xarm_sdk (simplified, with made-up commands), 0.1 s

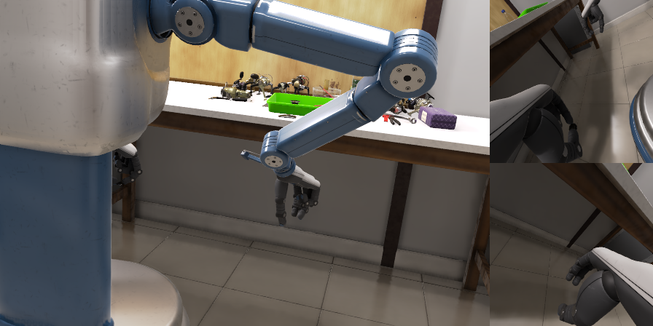R 405 -461 483, 6 -3 -100, 91 -42 7, 55, tips 22 28 177, 33 105 178, 9 104 178, -14 57 94, -30 55 85. L 409 131 484, -1 1 -100, -62 78 1, 5, tips 25 -46 155, 26 -82 157, 9 -62 95, -14 -59 85, -30 -57 77. Camera -987 -666 1040, 93 24 -28, 27 -96 8
right.set_servo_cartesian([404.6, -461.4, 482.9, 176.2, 0.2, 65.3])
right.set_gripper_position(344)
right.move_thumb(21.7, 28.0, 176.7)
right.move_index(33.5, 104.7, 178.2)
right.move_middle(9.0, 104.3, 177.8)
right.move_ring(-13.9, 56.8, 93.8)
right.move_little(-30.5, 55.3, 84.6)
left.set_servo_cartesian([409.5, 131.3, 484.0, 179.3, 0.1, -141.7])
left.set_gripper_position(30)
left.move_thumb(24.9, -46.1, 155.1)
left.move_index(25.5, -82.5, 156.5)
left.move_middle(9.4, -62.2, 95.4)
left.move_ring(-13.9, -59.1, 85.0)
left.move_little(-30.2, -57.3, 77.0)

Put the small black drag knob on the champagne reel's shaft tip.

right.set_servo_cartesian([404.7, -461.1, 504.6, 176.2, 0.2, 65.2])
right.set_gripper_position(346)
right.move_thumb(21.6, 28.2, 176.6)
right.move_index(33.5, 104.2, 178.1)
right.move_middle(9.0, 104.2, 177.8)
right.move_ring(-14.0, 56.7, 93.7)
right.move_little(-30.2, 55.3, 84.7)
left.set_servo_cartesian([409.6, 131.7, 505.2, 179.2, 0.1, -141.7])
left.set_gripper_position(7)
left.move_thumb(24.9, -48.8, 154.1)
left.move_index(25.6, -80.1, 155.3)
left.move_middle(9.4, -62.3, 95.6)
left.move_ring(-14.1, -59.2, 84.4)
left.move_little(-29.6, -57.3, 77.2)
